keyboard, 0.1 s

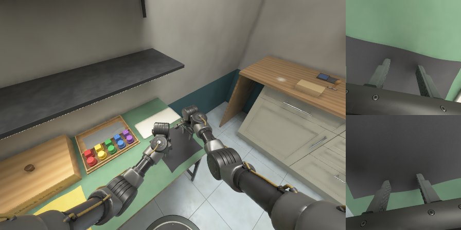R 94 707 503, -1 100 1, -61 -1 79, 52. L -55 707 386, -1 100 1, -61 -1 79, 52. Base. Head 0 46. Camera 1514, 0 72 70, 100 0 0

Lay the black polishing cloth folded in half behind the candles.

R> f3 w1 L> f3
